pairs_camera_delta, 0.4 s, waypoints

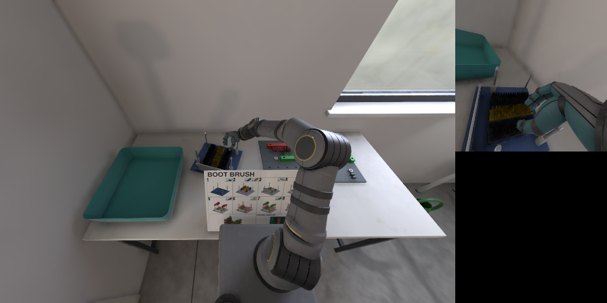R 2 -28 788, -29 74 61, -51 -66 55, 29, tips 12 18 105, 20 60 105, 5 60 105. Base. Head 0 50. Camera 749, 0 -64 -77

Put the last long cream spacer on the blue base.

position x=+171 y=+22 z=+14 rotation rx=+2.7 ry=+10.4 rz=+3.4 grip=-1 thumb thumb_x=+0 thumb_y=+0 thumb_z=+0 index index_x=+0 index_y=+1 index_z=+0 middle middle_x=+0 middle_y=+0 middle_z=+0 | base forward=+0 left=+0 turn_left=+0.0
